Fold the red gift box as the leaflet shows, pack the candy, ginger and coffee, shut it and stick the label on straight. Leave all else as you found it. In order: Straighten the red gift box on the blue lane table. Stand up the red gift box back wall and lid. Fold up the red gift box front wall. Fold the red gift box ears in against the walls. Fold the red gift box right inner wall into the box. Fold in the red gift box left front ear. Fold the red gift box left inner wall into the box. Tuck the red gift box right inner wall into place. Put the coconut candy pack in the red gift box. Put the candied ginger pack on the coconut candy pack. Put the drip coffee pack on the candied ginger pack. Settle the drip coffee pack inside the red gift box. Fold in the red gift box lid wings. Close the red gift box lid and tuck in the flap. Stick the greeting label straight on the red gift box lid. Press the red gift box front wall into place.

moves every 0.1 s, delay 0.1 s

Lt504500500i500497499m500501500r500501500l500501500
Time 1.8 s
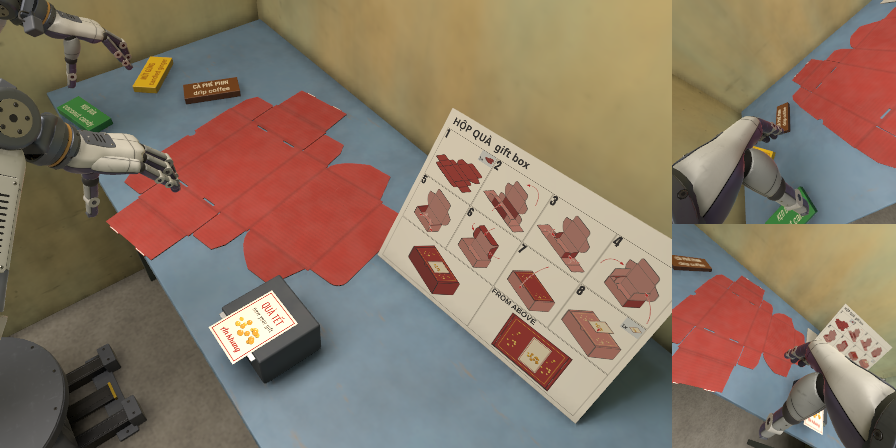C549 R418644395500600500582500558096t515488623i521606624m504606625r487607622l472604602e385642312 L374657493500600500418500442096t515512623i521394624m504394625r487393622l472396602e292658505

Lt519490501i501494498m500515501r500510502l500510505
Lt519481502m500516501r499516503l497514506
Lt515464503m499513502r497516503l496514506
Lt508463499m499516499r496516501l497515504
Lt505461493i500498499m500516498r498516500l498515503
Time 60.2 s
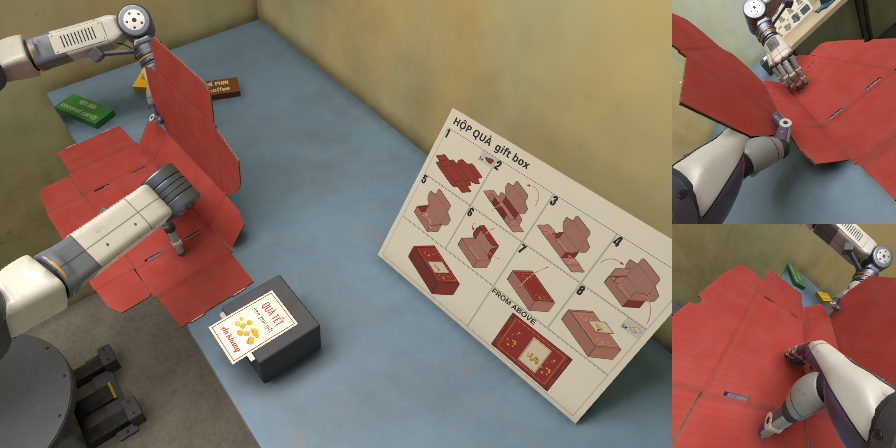C549 R416697421499600503458497591096t516488623i521606624m503605625r487607622l472602604e387635333 L406691491508599488447515583000t546413571i527357597m506460564r490462559l478462555e317649489

R498509492t501501500m501488502 L507500500500503500500
R499509493497502500500m502488502 L501499504
L495498511
Rt501500500 L489497518i501499498
L486498522i501501500
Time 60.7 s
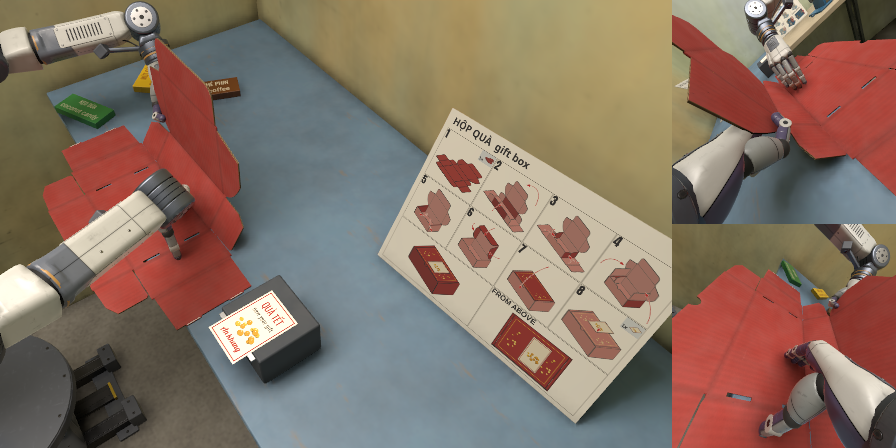C549 R416697420500600503462497593096t516489623i521606624m503606626r487607622l472602604e387635329 L406690493507599488450514585000t546412571i527356596m506460564r490462559l478462555e321644489

Rt500499500m502488502 L484500524
L484501526i500501501
Rt500498500 L484503528
L485504529
Rm503489501 L485504529
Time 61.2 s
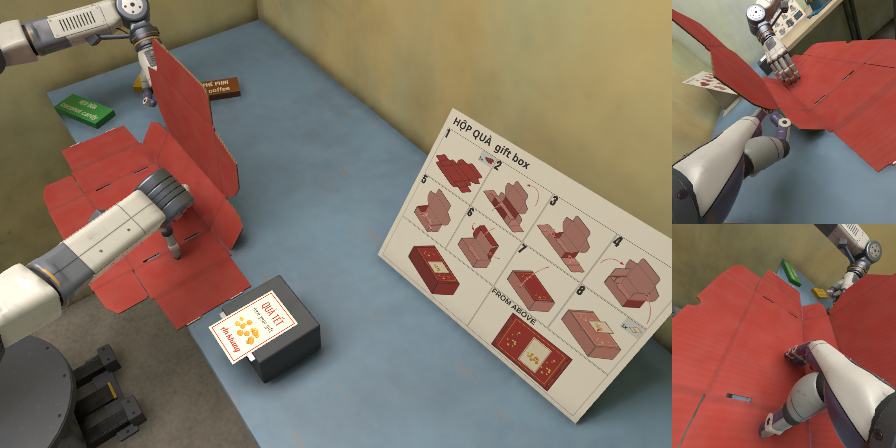C549 R416697420500600503463497593096t516489623i521606624m503605626r487607622l472602603e387635329 L398690505508599488450514585000t545412570i527357596m506460564r490462559l478462555e316644494

L487503527
L490503523
Rm502491501 L494502517
hold
Rt499499499 L500501503
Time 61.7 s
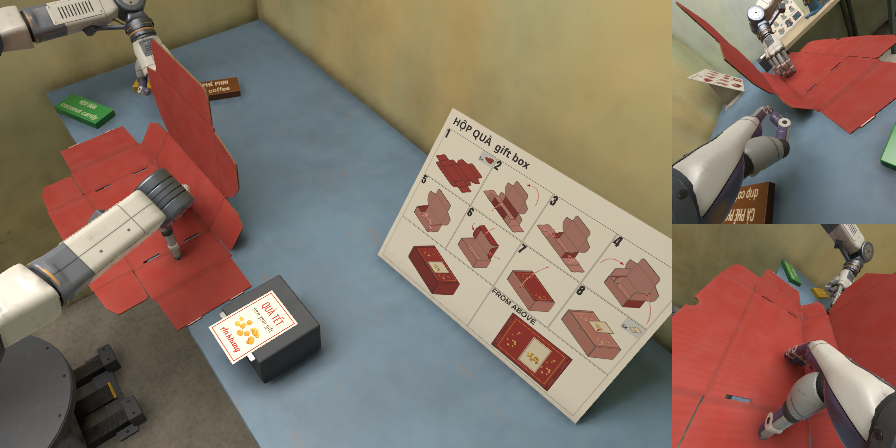C549 R416697420500600503463497593096t516488623i521606624m504605625r487607622l472602603e387635329 L393691517508599487450515585000t545412569i527357597m506460564r490462559l478462555e315638499

Rm502492502
hold
Rm501492502
Rm501492502
hold
Rm501492502 L501500499
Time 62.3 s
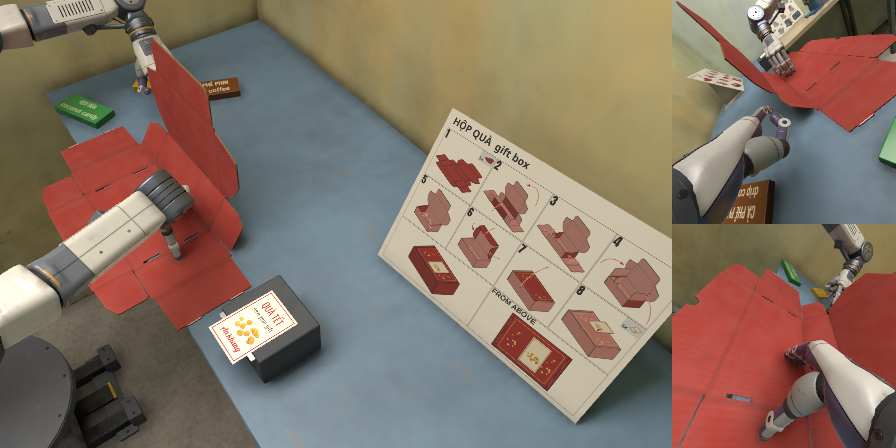C549 R416697420500600503463497593096t515487622i521606624m504605625r487607622l472602603e387635329 L393691517508599488450514585000t545412569i527357597m506460564r490462559l478462555e316637499

hold
Rt500501500m501493502
hold
Rt500498499
Rt500496499
Rt500494498
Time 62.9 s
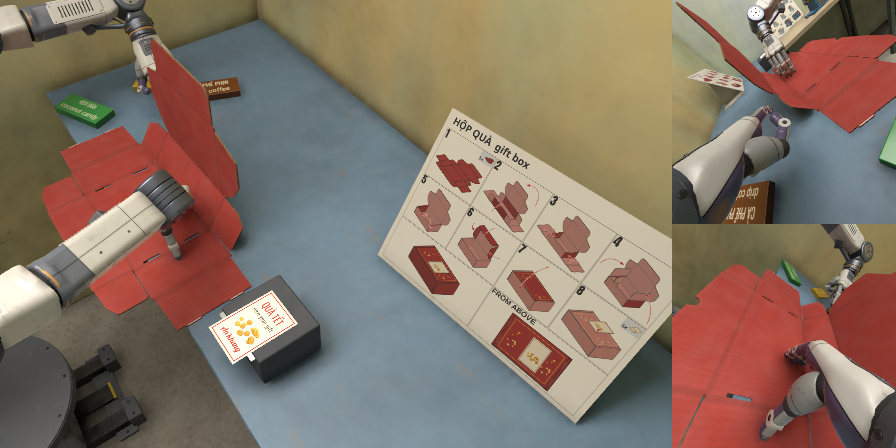C549 R416697420500600503463497593096t515487622i521606624m504606625r487607622l472603603e387635329 L393691516508599488450514585000t545412569i527357597m506460564r490462559l478462555e315638499

Rt500495498m501493502
hold
Rt500503502
R498509497496502500500t500506503m501493502
R497509497496504500500
R497509496496504500500
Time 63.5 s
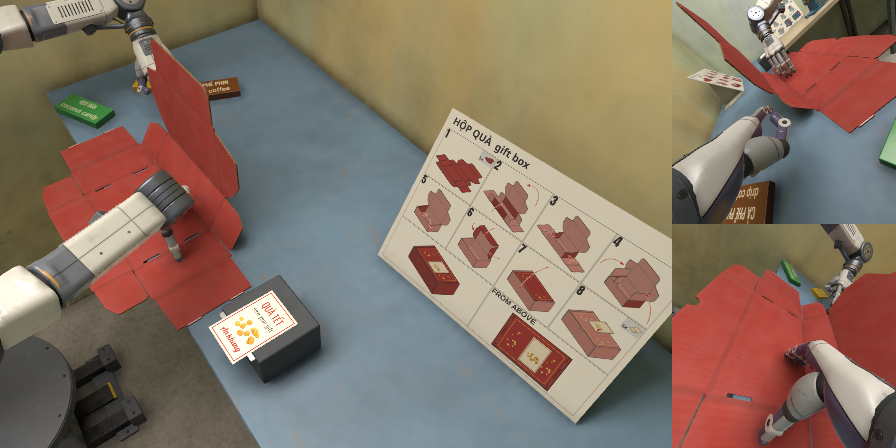C549 R416697420500600503464497593096t515485622i521606624m504606625r487607622l472603603e387635329 L393691516508599488450514585000t545412569i527357597m506460564r490462559l478462555e315638499

R497506496497504500500t501503501
R498493497t502503501m501493502
R497480498
R493474503499504501500m500497500
R487477506502507501500t500499500m499504499e501488490
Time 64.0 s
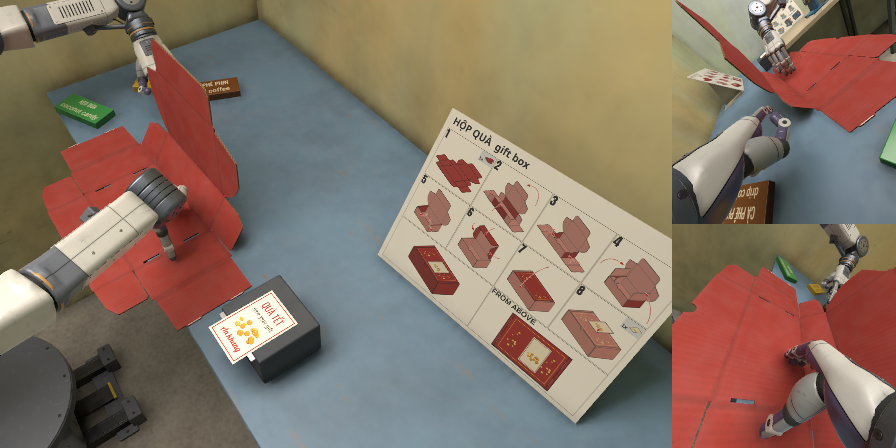C549 R415694419500600502469498595096t515489623i521606624m505600627r487607622l472603603e387634326 L393691517507599488450514585000t545412569i527357597m506460564r490462559l478462555e315638499

R483481508504509501500m499506498
R483483508504509501500m499505499
R483484508504510501500m500503499
R482486509504511501500
R477496507505517500500
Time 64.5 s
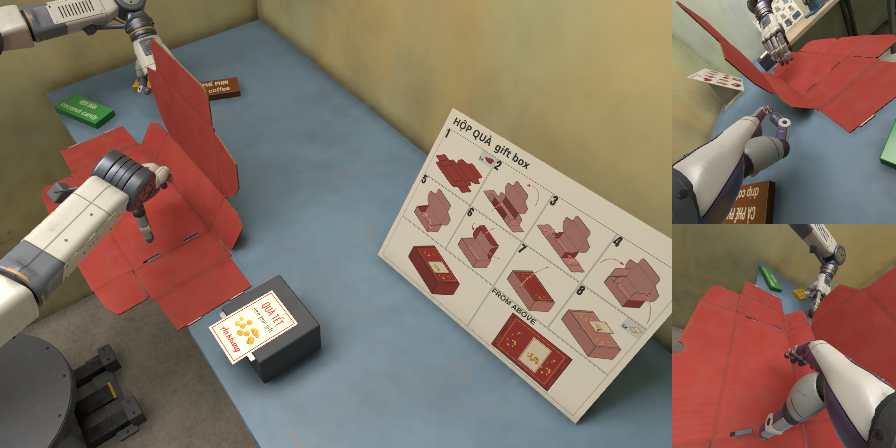C549 R407684422499600507482493598096t515488623i521606624m504606626r487607622l472603603e386629320 L393691516507599488450514585000t545412569i527357597m506460564r490462559l478462555e315638499

R472508505505523499500
R469515505505526499500
R469514508506526499500
R469515511506526498500
R469515515506528498500
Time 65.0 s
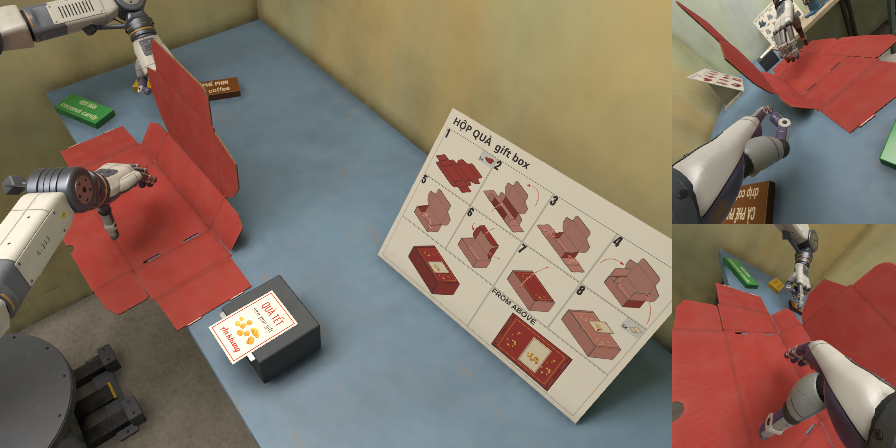C549 R394687426504599514519485597096t515488623i521606624m504606625r487607622l472603603e383631314 L393691516507599488450514585000t545412569i527357597m506460564r490462559l478462555e315638499

R470515518506530498500
R472515520507531497500
R479512517506526498500
R489507509
R498503502500505499500
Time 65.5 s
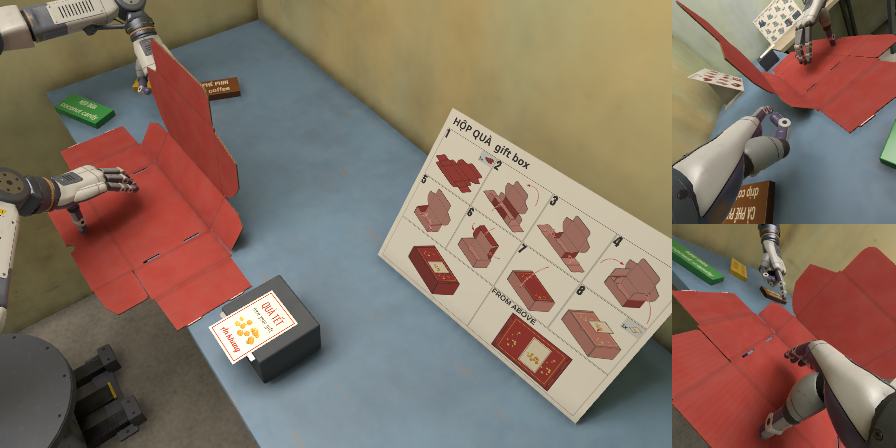C549 R380693434515597521560474576096t515488623i521606624m504606625r487607622l472603603e375655324 L393691517507599488450514585000t545412569i527357597m506460564r490462559l478462555e315638499

hold
hold
hold
hold
Rt501499500
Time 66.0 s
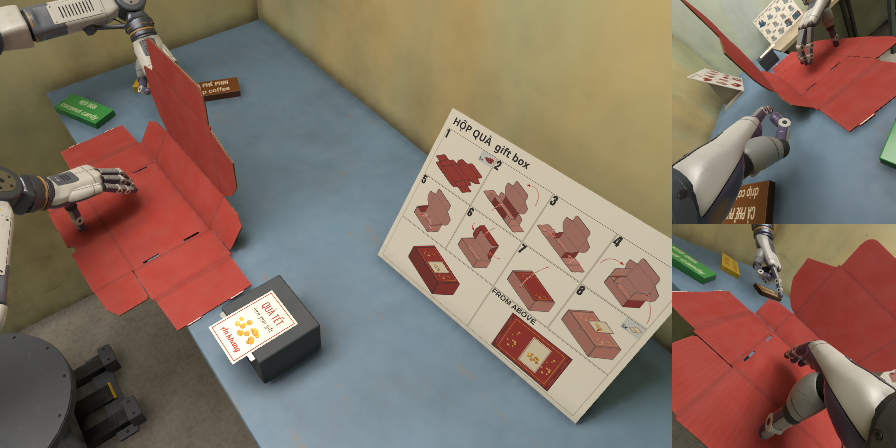C549 R380694435517597520563474573096t515488623i521606624m504606625r487607622l472603603e375657325 L393691517507599488450514585000t545412569i527357597m506460564r490462559l478462555e315638499

R500501501
hold
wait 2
Rt504503501i500502499m500501500
Rt529520502i501509496m500508499r500503499
Rt555549492i503524487m500520496r499512495l498504498
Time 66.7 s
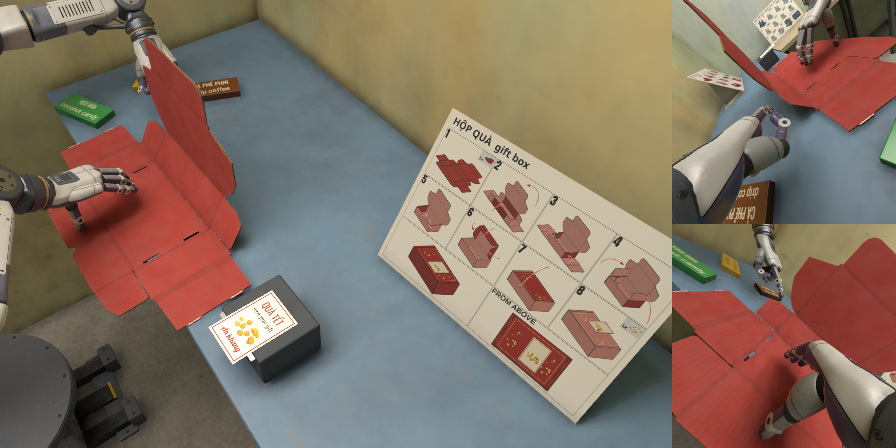C549 R380694435517597520563474573096t515488623i521606624m504606625r487607622l472603603e375657326 L393691516507599488450514585000t545412569i527357597m506460564r490462559l478462555e315638499

Rt557578472i504530480m500538484r497525488l493511492
Rt526591453i504527479m500537480r496528484l490516486
Rt490573458i503515485m500521486l491515485
Rm500510490r498511491
Ri501503496m500505495r499506493l497505494
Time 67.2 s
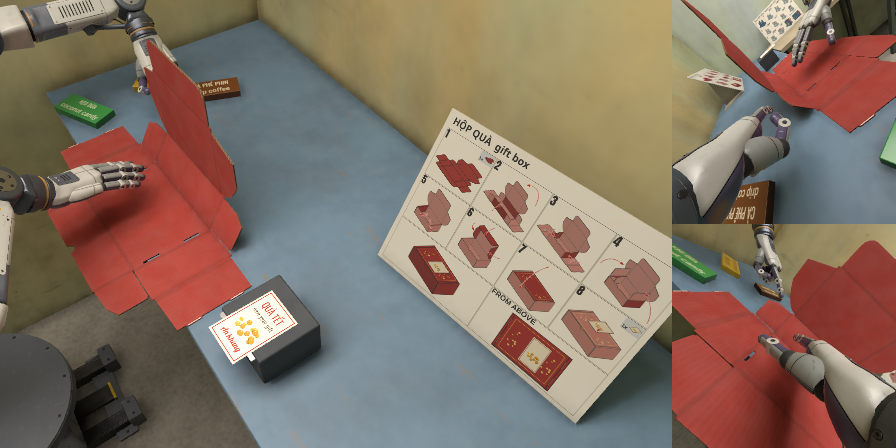C549 R380694435517597520563474573044t576586583i526641601m504649607r484637606l463618591e375657326 L393691517507599488450514585000t545412569i527357597m506460564r490462559l478462555e315638499

Rt491505498r499505494
Rt495502500r499504495 Lt504518528
Rm500500499 Lt507521532
Rt499501500i500499500m500501498 Lt503523531
Rt500501499 Lt492528527
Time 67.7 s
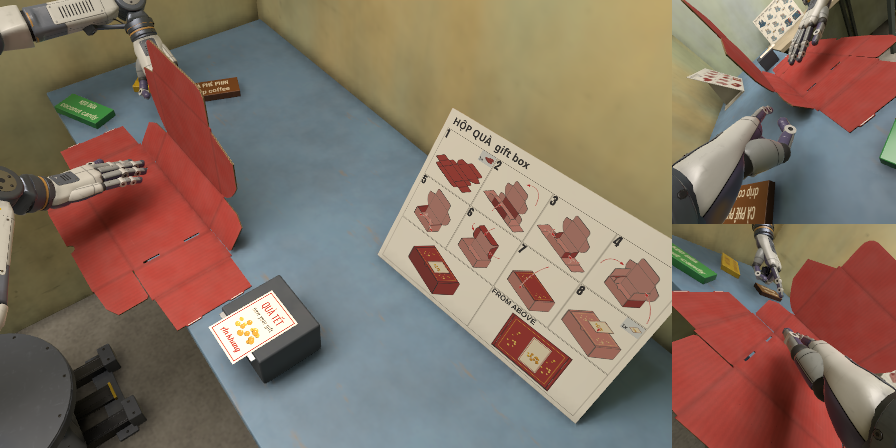C549 R380694435517597520563474573030t556603575i527641600m504654602r482644598l460623585e375657326 L393691517507599488450514585000t550423590i527357597m506460564r490462559l478462555e315638499

Rm500501498 Lt490534523
Ri500505494m500502497 Lt488536519
Rt501500500 Lt485538512
Rm500503497 Lt482539506
Lt483536501
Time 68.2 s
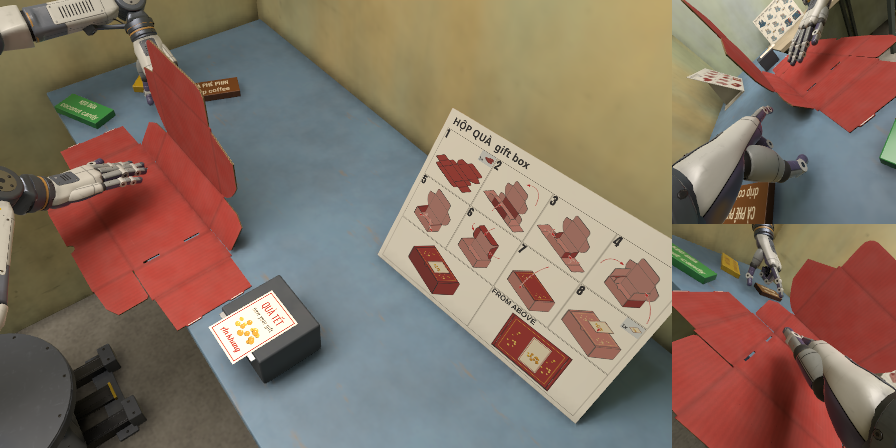C549 R380694435517597520563474573027t556604575i526640602m504651605r482644598l460623585e375657326 L393691517507599488450514585046t537470624i527357597m506460564r490462559l478462555e315638499

Rm500503496 Lt489526498
Rt499500500i500499500m500502497 Lt494517497
Ri501503496m500500499 Lt498511498
hold
Rm500499501
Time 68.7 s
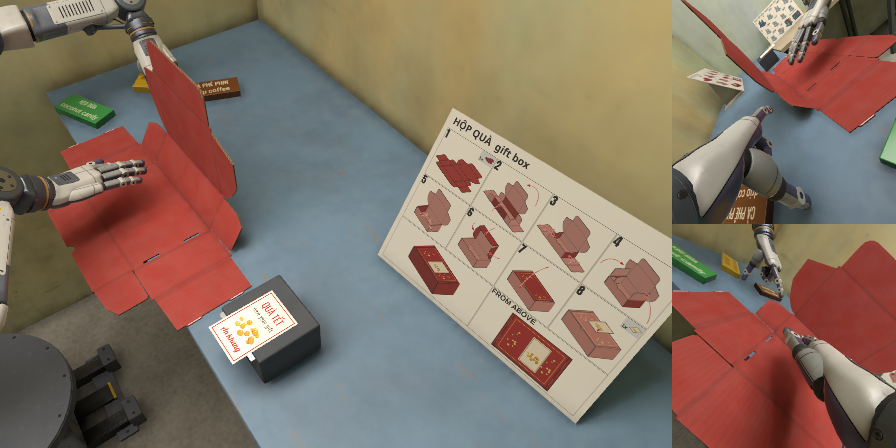C549 R380694435517597520563474573028t556604575i526639603m504654601r482644598l460623585e375657326 L393691517507599488450514585086t520510624i527357597m506460564r490462559l478462555e315638499

hold
Ri500499500
Ri500503496 L499499500
Ri500503496
hold
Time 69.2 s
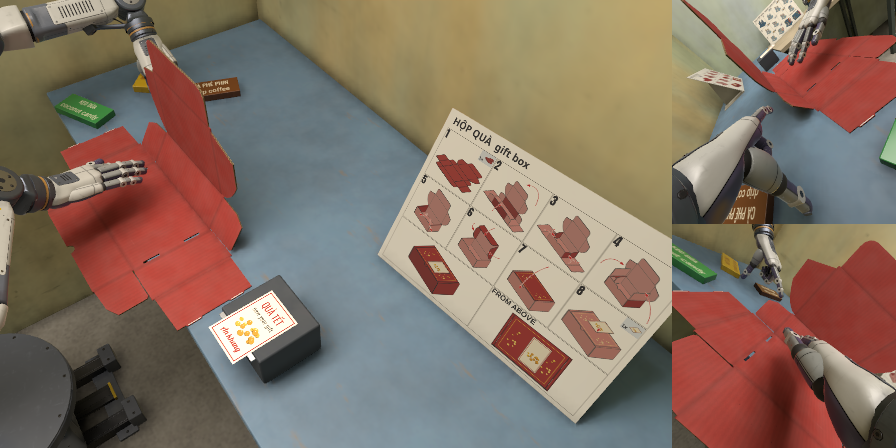C549 R380694435517597520563474573028t556604575i526639602m504653602r482644598l460623585e375657326 L393691516507599488450514585089t520513623i527357597m506460564r490462559l478462555e315638499

hold
R501514500503500498500 L501501491501495501500
R502529501506500495500 L501502481501490501500
R501540502508500493500e480521491 L500503473501487501500
R501540503509500493500e479521493 L501501472501487501500
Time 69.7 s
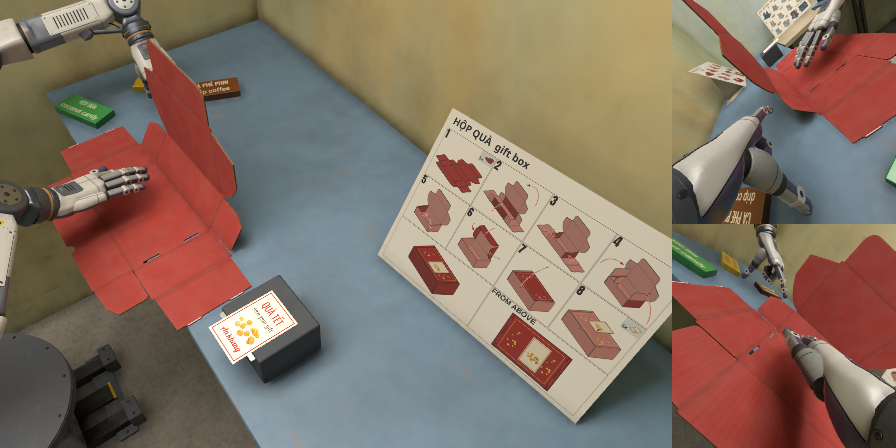C549 R381701436521595524562468572029t556604575i526640601m504653602r482644598l460623585e372660324 L393692512507599490442513581089t520513623i527357597m506460564r490462559l478462555e310647499

R500534502507500495500 L502501470501486501500
R500525500 L503502469501486501500
R501515500 L503502469501486501500
R500513500 L504501469501486501500
R500511499499500500500i501501498 L503498473501492501500
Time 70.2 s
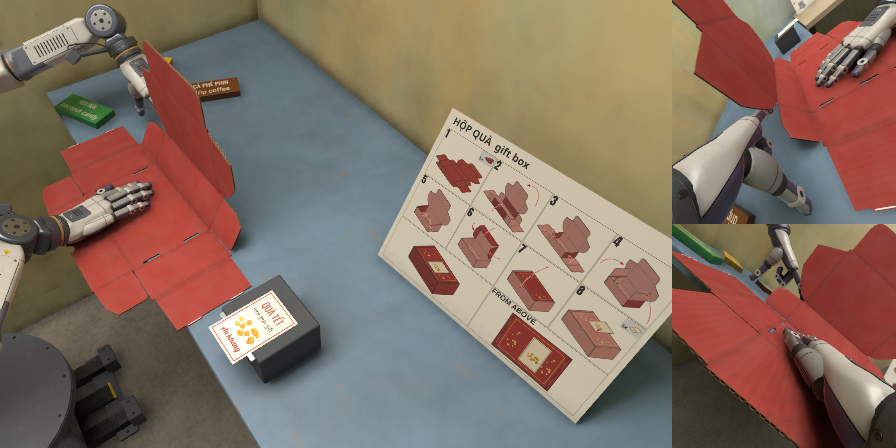C549 R381713437527591532559458569030t556604575i526643598m504654601r482645597l460623585e364667322 L394692497507600494425510565089t520513623i527357597m506460564r490462559l478462555e301663493

R500509499i501500499 L502494480502500502500
Rt499501500i501497503 L497490486502506503500
Ri501499500m500498503 L493487488502507503500
Ri501497503r501498502 L489486488503508504500
Ri501499499m501497504r501498503l500499501 L488486488505510505500
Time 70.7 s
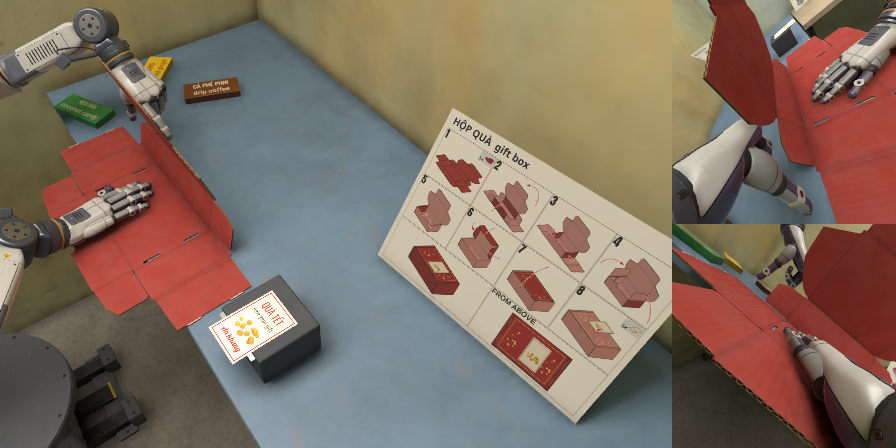C549 R381714437528590534559456568031t556604574i526644596m504655600r482646596l460623585e363669322 L392688488504600497426505567089t520513623i527357597m506460564r490462559l478462555e300666491

Rt501499500i501496502m501498502 L486489487505509506500
Ri502499499 L483493486505507506500
Rt500499501i502498500r500498502 L480497484505504506500i501501502
Ri501499499m500496504r500499502 L479501483506502505500i501503504
Rt502499501m500496505r500498502 L479505483506501505500i502504505
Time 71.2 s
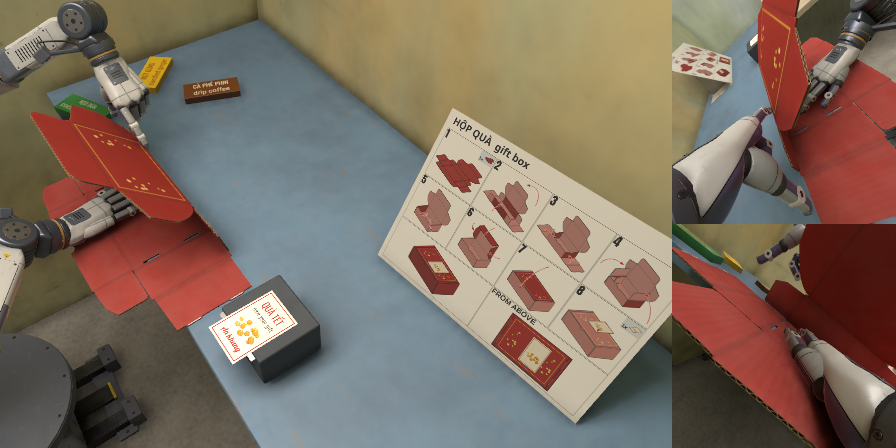C549 R381714437528590533559456568031t555604574i528644594m505655600r483646596l460623585e363669322 L383683481495600506434492575089t520513623i526357597m506460564r490462559l478462555e300665492

Rt502499501m500495505r500497504 L481508485505501506500i503502503
Rt501499501i500499501m500495506r500496504 L484511487504500505500i504501501
Rr500497503 L486514489503500504500i504499498
Ri500499502m500495506r500496504 L489516491i503496494
Rt500500501i500499502 L491517493502501503500
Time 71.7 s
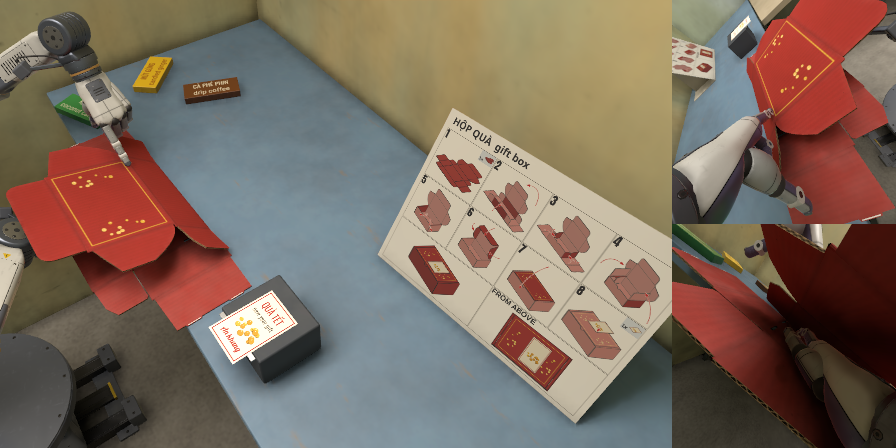C549 R381714437528590533559456568030t555604574i528644594m504655600r482646596l460623585e363669322 L375687475489599513434483573089t520513623i525357598m506460564r490462559l478462555e295669491

Rt499500501i500499503m500494506 L494515494i508496495
Rt500500501m501494507r500496505 Li512497495
Rt501499501i500498503r501496505 Li512497494
Rm501494507 L500507497i512498495
Rt502499501i499498503 Li512499497
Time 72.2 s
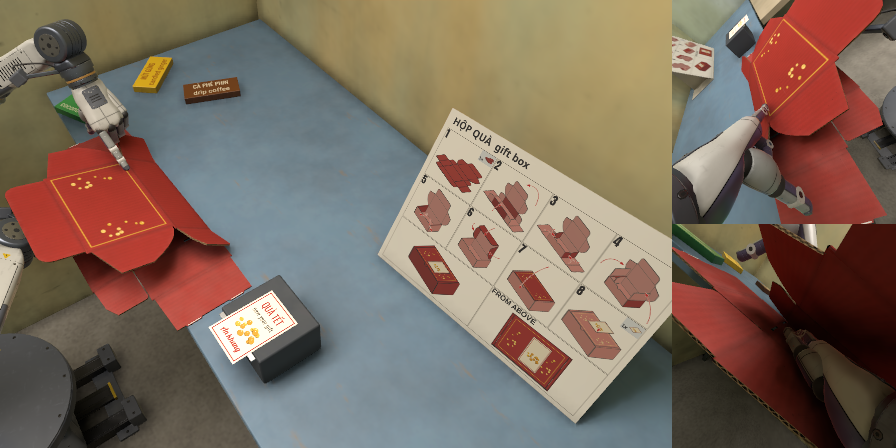C549 R381714437528590534558456568030t555604575i527644595m504654601r482646597l460623585e363669322 L373690474489599512433484573093t520513623i524350587m506460564r490462559l478462555e291672490

R500505499496500504500r501496504l501500501 L500505498i512501500
R499500498492500507500i499498503m501494506 L501503499i511504505
R499494497487500511500 L502502500i511507510
R498488496482501515500m501493507r501496504l500501499 L502502500i510510513
R498483495478500518500t499501499r501496504l499501498e532471522 L502502501502503502500i510510514
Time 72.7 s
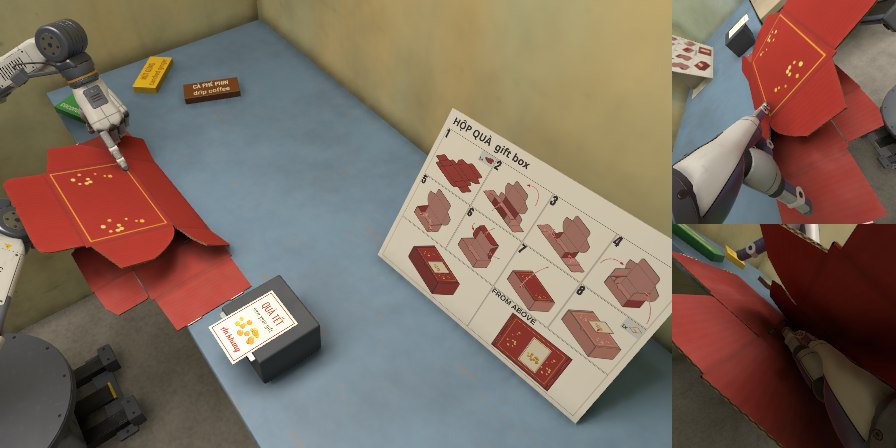C549 R380712436522594525562467571031t557603575i527643597m504654601r482644598l461623586e366666323 L374689474489599513433483573093t520513623i528349586m506460564r490462559l478462555e292671490

R498481496477500520500m501494507e532469527 L501502502i509511513
R499480498477500520500r500497504 L501502502502503502500i508511513
R500480500478500520500i500501499m500494507r500497503l500501499 Li507511513
R501481501479500518500m499493507r500498502 Li506508510
R501485501482499516500r499500500l500502498 Li506505506
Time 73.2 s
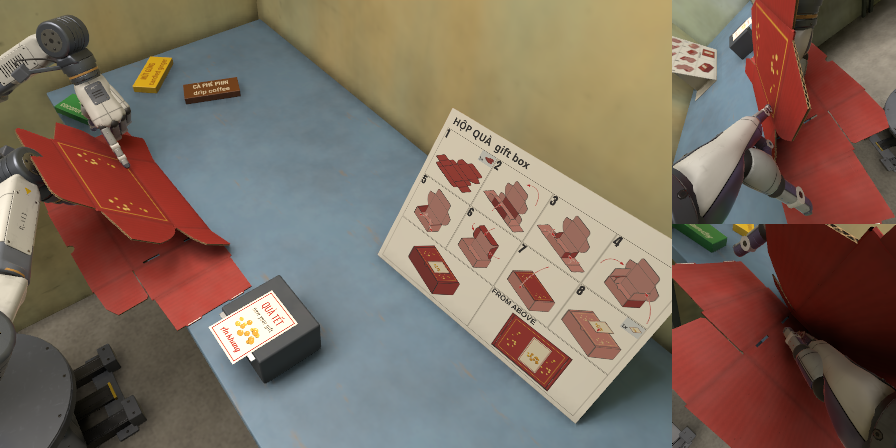C549 R379701434494600494565508575029t556604574i527642598m506653602r483641601l460622586e379654334 L375687474490599511433485573091t520513623i528353592m506460564r490462559l478462555e293671490

R501490501486499513500m498494506r499503497l500502498 Li506502503
R501496501491500508500r499504496 Li508502503
R501500501494500505500 Li510503504
Li511506508
Rr500501499l500499500 Li511508510
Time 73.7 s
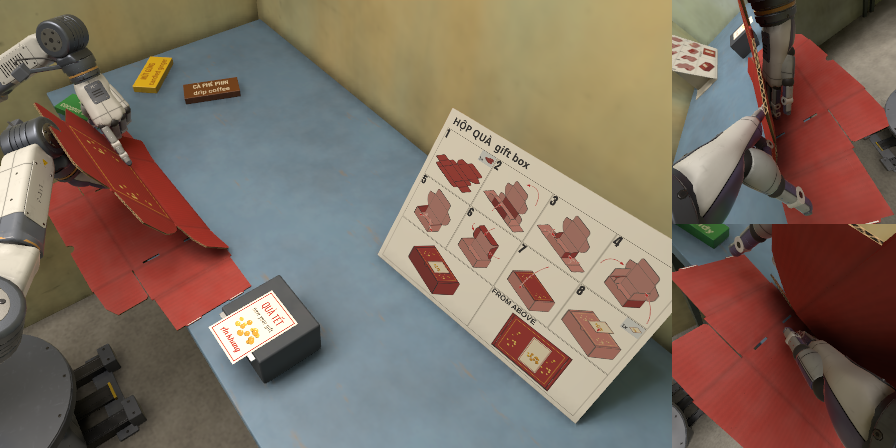C549 R378696434483597481563525573030t556604574i527643597m504654601r482644598l460624584e382649342 L375687475490599511433485572093t520513623i525349587m506460564r490462559l478462555e293671491

Li510511514
R501504500m499493507r500501499l500499501 L501501503503504502500
R501505500 L503495508502504502500
R501506500 L508492513500504500500i510511513
Rm499493507 L513491516498503498500i509512513
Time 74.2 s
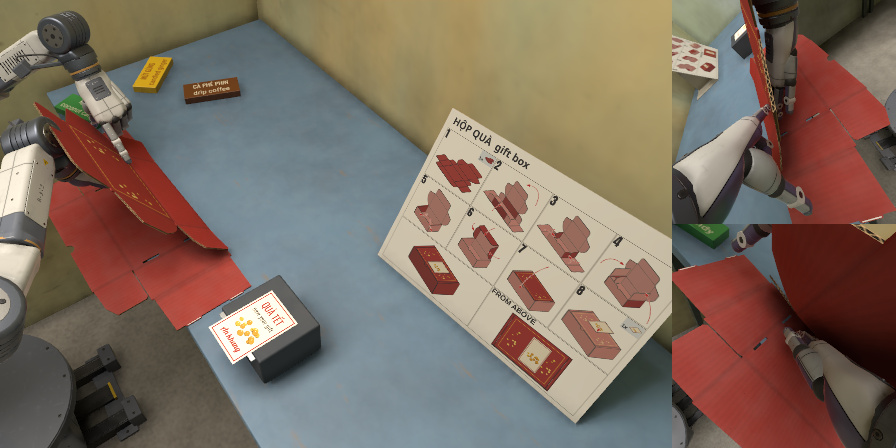C549 R379696434483597481563525573030t556604574i527643597m504653602r482645597l460623585e383649342 L376686476489599511433485573091t520513623i528353593m506460564r490462559l478462555e294670491

Rm499493507 L519493518496502496500i505509509
Rm499493507r500499500 L522495518496502496500i498505505
Rm500493508 L523499518495500495500i490498497
Rm500494507 L523502518495497495500i489495494
Rm500493507 L520507517495494494500i491492491
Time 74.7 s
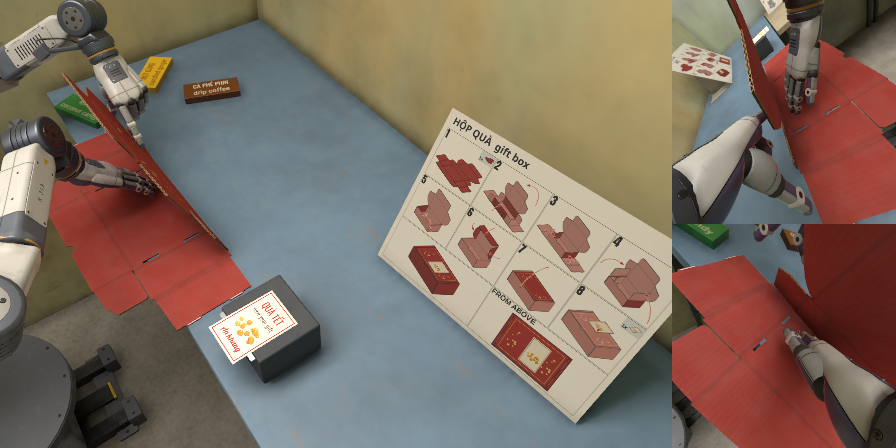C549 R379696434484597482563525573029t556604574i527643597m504653603r482644597l460623585e383649343 L385683484496600504433495574087t520513623i528362602m506460564r490462559l478462555e299665493

Rm499494506 L517511515495492494500i499495495
L515514514495491495500i503498499
L514516513496491495500
L507517518497492496500
L498519525498492497500
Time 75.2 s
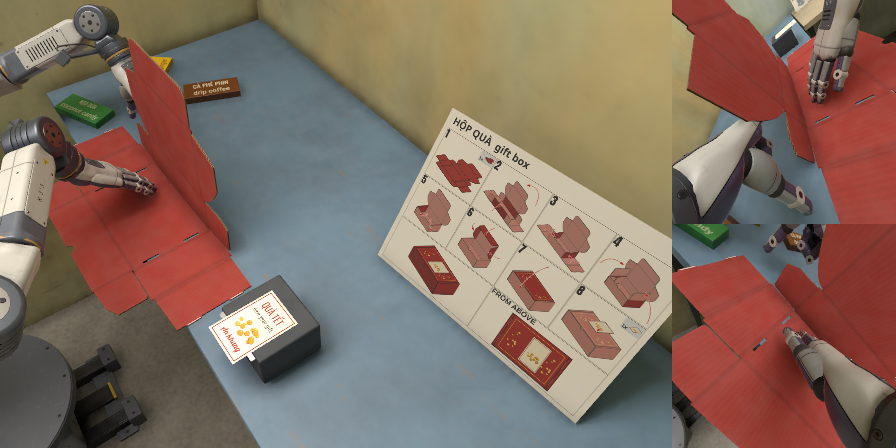C549 R379696434484597482563525573029t556604574i527643597m504653603r482644597l460623585e383649343 L393689491505600496424507565090t520513623i526356596m506460564r490462559l478462555e300665492

L487516531499493498500
Rm499495506 L479512531499494498500
L474509531500495499500
Rm500495506 L473509530500495499500
R500493495497498503500 L481507521
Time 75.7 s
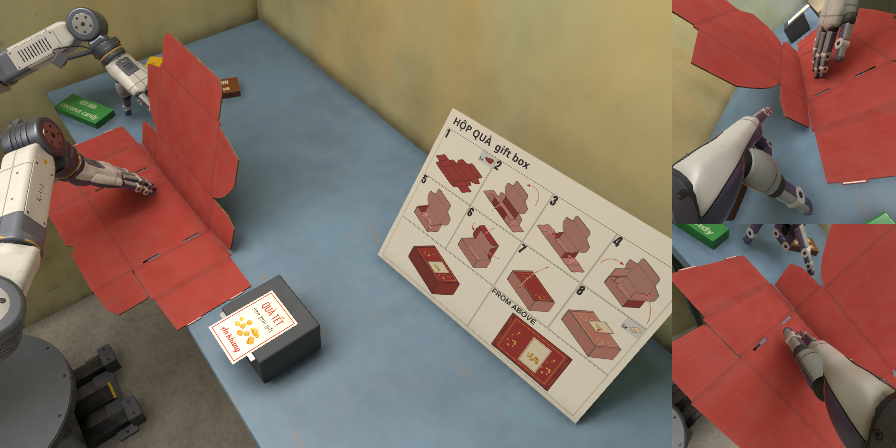C549 R379696434484597482563525573030t556604574i527643597m504653603r482644597l460623585e383649343 L384695505509599495418510556090t520513623i526356597m506460564r490462559l478462555e291669495

R500475491498495503500m500495505 L491504511
R507468490501484502500
R517473491505470501500m500503497
R526483493508462500500m500505495
R532487495510459500500m500504495 Lt497499500
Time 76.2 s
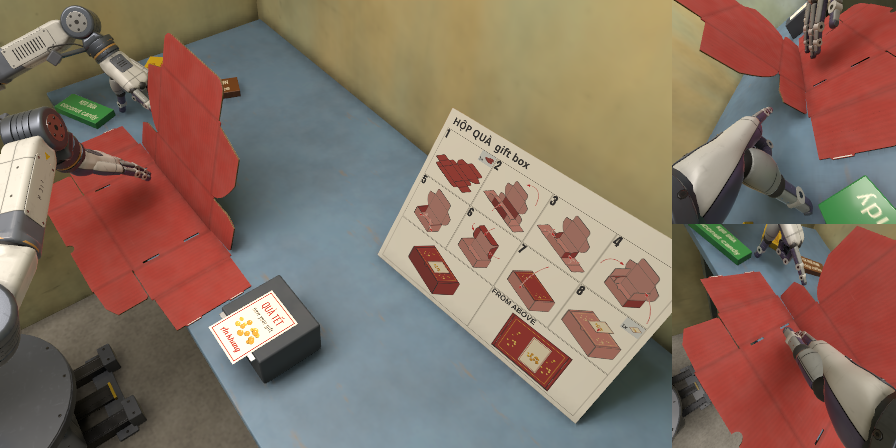C549 R383686431488597481540522589028t556604574i527643597m504650606r482644597l460623585e385644337 L381696509509599495417511554090t520513623i526356597m506460564r490462559l478462555e286670497

R534489496511459499500m500502497 Lt496499500
R535489495512459499500 Lt496499500
R536489495512459499500
R536489495511459499500
R525493497508470499500 Lt499500500
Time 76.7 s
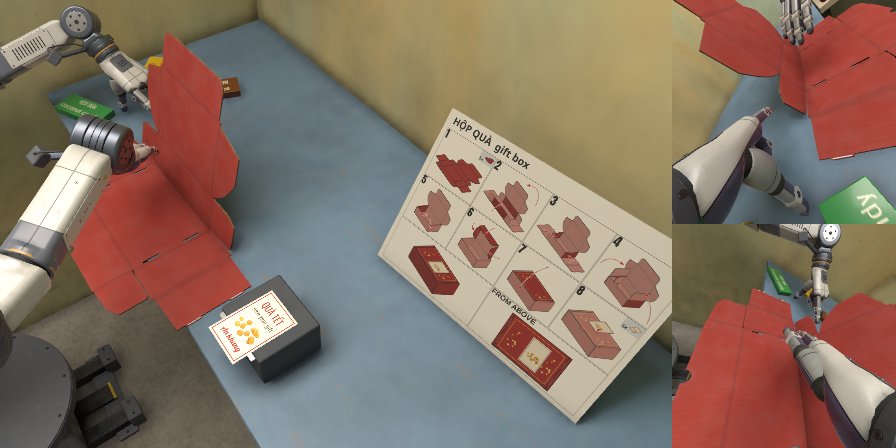C549 R400680429498600495472504596030t556604574i527643597m504653602r482644597l460623585e386639331 L381696509509599495417511554089t516512623i526356597m506460564r490462559l478462555e286670497

R512497499504486499500
R502500500
R499500499500500500500
R499500499500500500500
hold
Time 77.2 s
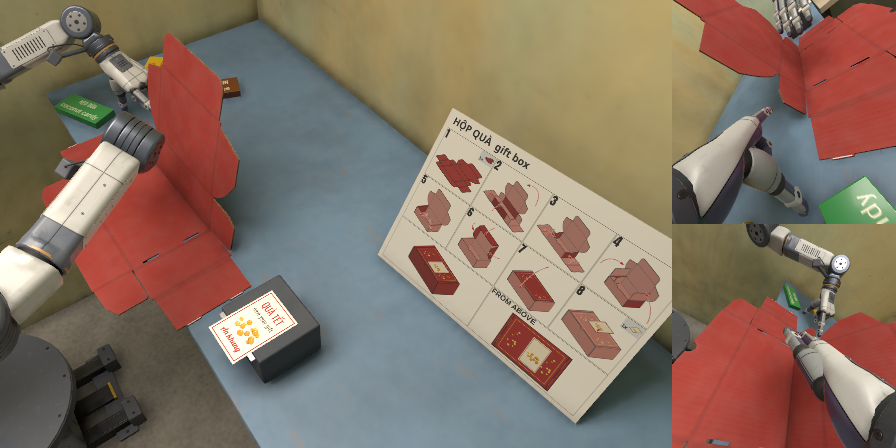C549 R405679428499600501454499589030t556604574i527643597m504653602r482644597l460623585e386639335 L381696509509599495417511554089t515512623i526356597m506460564r490462559l478462555e286670497

Rt501500500
Rt514488507i499494507m500497504r501500501
Rt522461524i497484516m500484513r502493508l501498503
Rt509431541i496475521m500473518r503480517l504494507
Rt472411544i496474518m500461518r504472520l508488512
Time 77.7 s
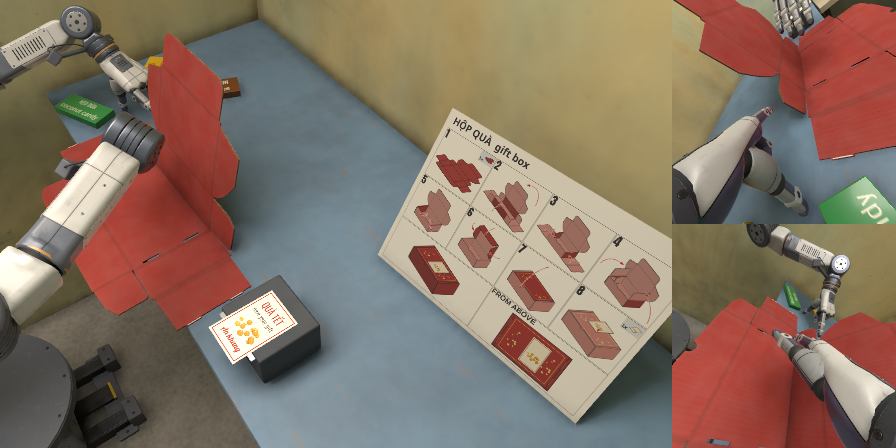C549 R405679428500600501454499589041t573583588i525634607m504644611r483641601l461622586e386639334 L381696509509599495417511554089t515512623i526356597m506460564r490462559l478462555e286670497

Rt442417528m500472511r504470516l509487512
Rt451447511i498486507m500481506l507491508
Rt469473498m500492501r501489504
Rt488490497m500495500l502495503
Rl501496503
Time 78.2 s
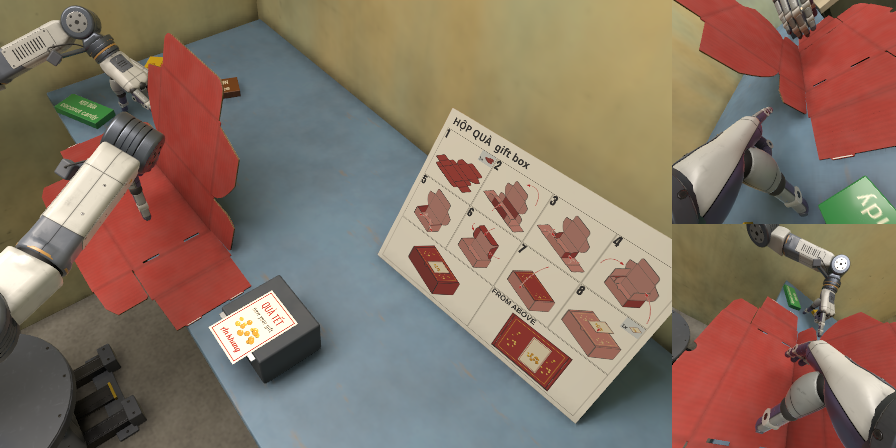C549 R405679428500600500454499589096t520490624i521607624m504607625r488607621l470608600e386639334 L381696509509599495417511554089t515512623i526356597m506460564r490462559l478462555e286670497

Rl501498502
Rl501499501 Lt515508497
Rt499500500 Lt518497501
Lt518496500
Lt515480503
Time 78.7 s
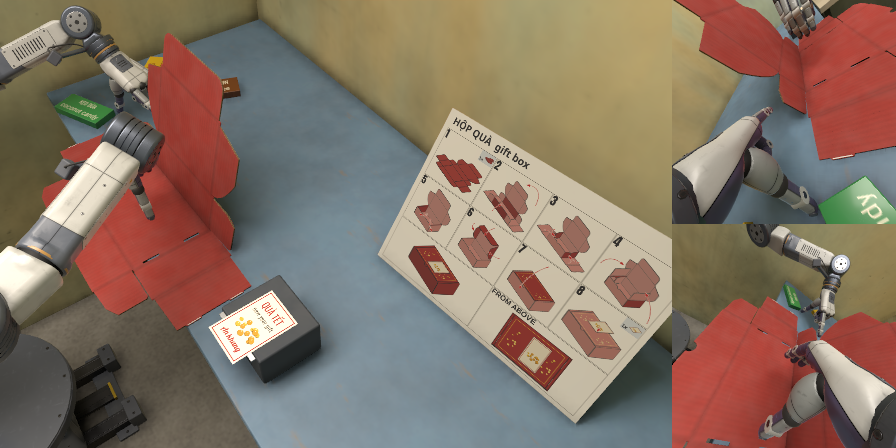C549 R405679428500600500454499589096t516487623i521606624m504606625r488606622l472605602e386639334 L381696509509599495417511554090t529514622i526356597m506460564r490462559l478462555e286670497

Lt507463503
Lt503460501
Lt504460497
Lt500461490
Lt499463485
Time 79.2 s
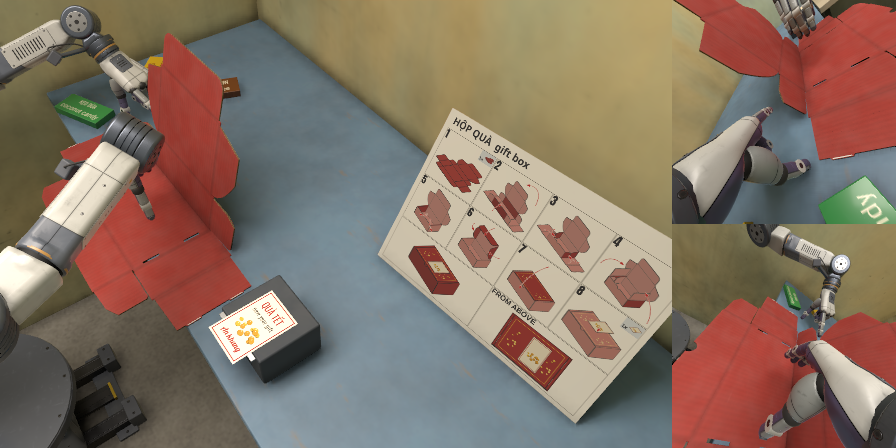C549 R405679428500600500454499589096t515488623i521606624m504606625r488606622l472605602e386639334 L381696509509599495417510555043t541466624i526356597m506460564r490462559l478462555e286670497

Lt495466481
R500500500 L500500500500499500500t495470477
Lt496480478
hold
Lt499496491
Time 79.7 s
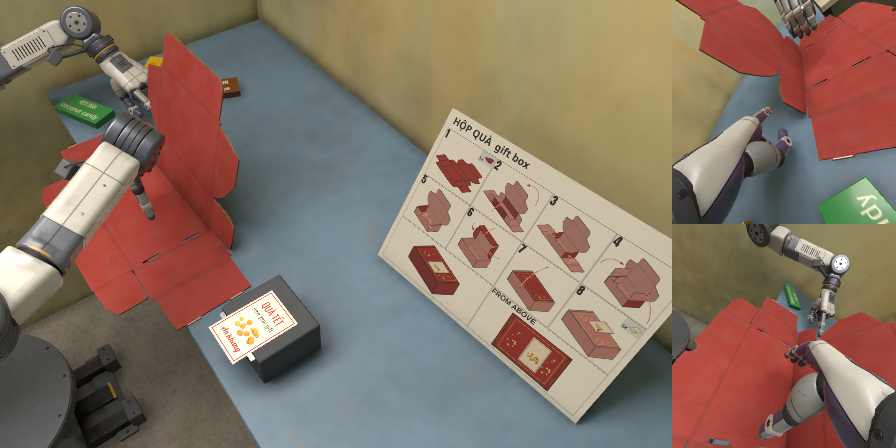C549 R405679428500600500454499589096t515488623i521606624m504606625r488606622l472605602e386639335 L381696509509599495416511554000t535420595i526356597m506460564r490462559l478462555e286670497

Lt499498495
hold
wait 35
Le504502495
Le508505488
Le512507483
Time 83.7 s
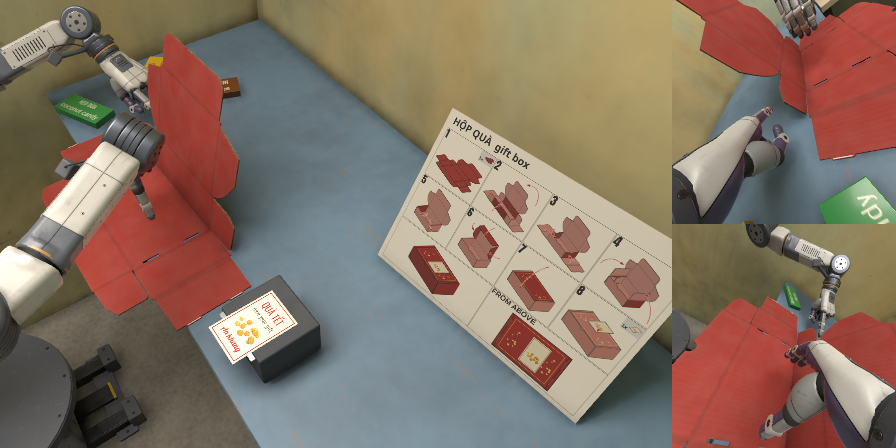C549 R405679428500600500454499589096t515488623i521606624m504606625r488606622l472605602e386639335 L381696510509599495416511554000t534417588i526356597m506460564r490462559l478462555e286670496

Le513507482
hold
hold
hold
hold
hold
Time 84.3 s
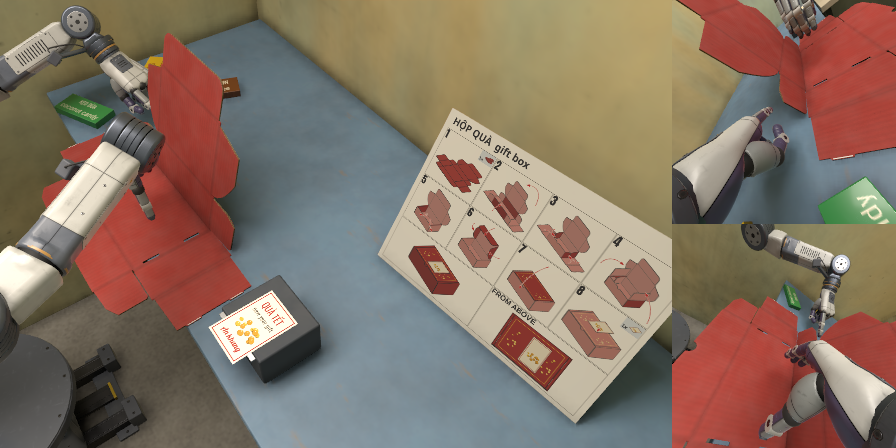C549 R405679428500600500454499589096t515488623i521606624m504606625r488606622l472605602e386639335 L381696510509599495416511554000t534417588i526356597m506460564r490462559l478462555e290672490

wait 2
R506510496500499500500 L498501497
R512520492 L496502493500499501500
R516527490500498500500 L495503491
R516526490500498500500 L496502490500499501500
R515526490500498500500e499505502 L495502491
